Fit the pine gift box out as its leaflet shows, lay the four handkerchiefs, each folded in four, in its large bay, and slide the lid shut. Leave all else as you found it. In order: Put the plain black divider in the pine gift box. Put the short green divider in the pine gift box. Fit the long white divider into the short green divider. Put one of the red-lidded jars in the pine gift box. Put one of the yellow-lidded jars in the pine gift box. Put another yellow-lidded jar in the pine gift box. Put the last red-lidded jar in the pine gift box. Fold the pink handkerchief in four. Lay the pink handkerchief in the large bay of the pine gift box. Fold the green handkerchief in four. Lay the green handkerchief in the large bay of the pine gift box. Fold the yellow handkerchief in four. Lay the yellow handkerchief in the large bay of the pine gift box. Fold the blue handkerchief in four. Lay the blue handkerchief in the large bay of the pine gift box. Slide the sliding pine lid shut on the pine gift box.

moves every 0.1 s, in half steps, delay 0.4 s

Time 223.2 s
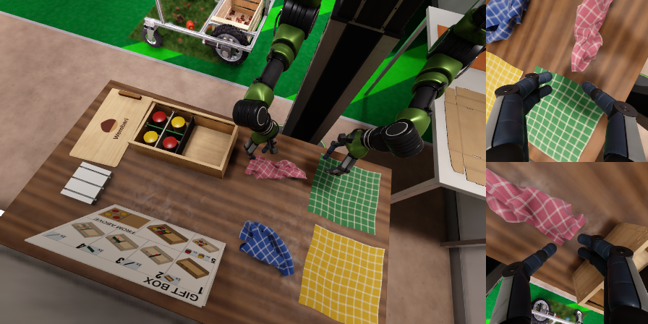C565 R527678339495599489408491462032t500475645i512524647m488524647e550601415 L589668326455587479498522597045t500532645i512470646m488470646e662600389

R497506491502550496500 L514484486501494518500
R497506491502550496500 L513484488502496520500
R497508491500550497500 L513484488502496520500
R497510491500550497500 L513486488502496520500
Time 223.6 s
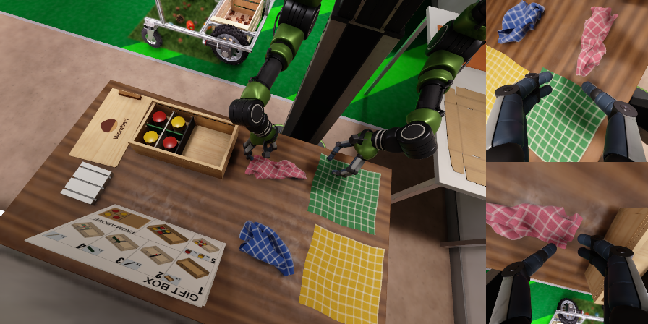C565 R527678337496599491401495489032t500475645i512524647m488524647e550601415 L591665323446581476489521597045t500532645i512470646m488470646e663600394

R497512491500548497500 L513486488502496517500
R496512490502548496500 L513486488502496517500
R496514493502550496500 L513484488501496518500
R496514493502550496500 L513484485502496520500
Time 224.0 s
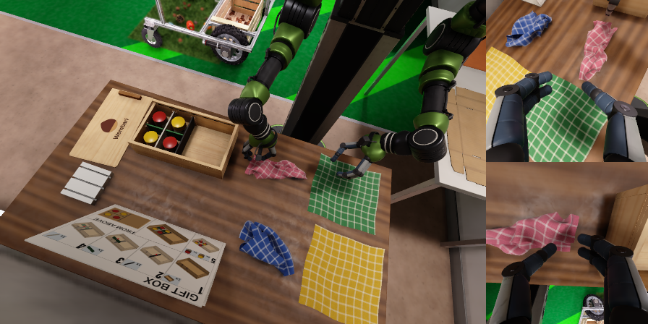C565 R526680335496600493402497518032t500475645i512524647m488524647e550601416 L593662321438575476484519597045t500532645i512470646m488470646e661599395

R496514493500550497500 L513486485502496520500
R496514493500550497500 L513486485504496518500
R496514493500550497500 L512484486502496520500
R497514491500550497500 L513484488501496518500
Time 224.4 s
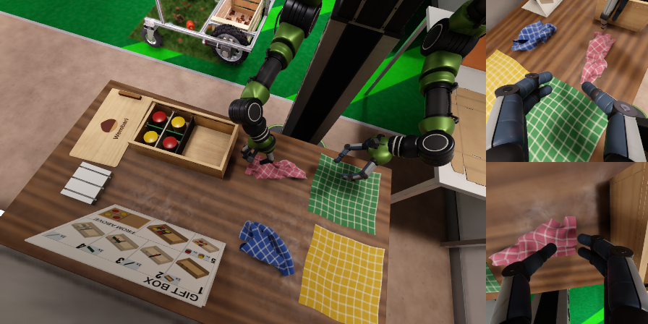C565 R525682334497600495411499545032t500475645i512524647m488524647e551601417 L595660318431568475480515597045t500532645i512470646m488470646e659599396

R497514491503548497500 L513486488501496518500
R497514491503548497500 L513486488501496518500
R495512491500548497500 L513486488504496518500
R496512493500546497500 L512486489502496517500
